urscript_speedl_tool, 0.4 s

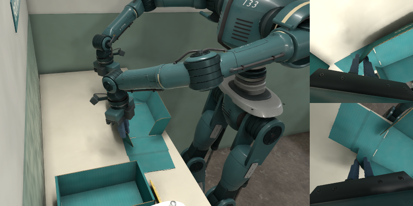R -144 622 1089, 15 99 5, 83 -10 -54, 14. L -55 624 779, 16 99 5, 42 -11 90, 14. Base. Camera 694, 4 54 84, 100 -8 0

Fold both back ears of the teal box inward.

speedl(in_tool([0.007, 0.090, -0.003, 0.00, -0.01, 1.90]), a=5) # right
rq_move(225) # right
speedl(in_tool([-0.009, 0.092, 0.001, -0.01, 0.00, -1.87]), a=5) # left
rq_move(225) # left
set_base([0.000, 0.000, 0.000])
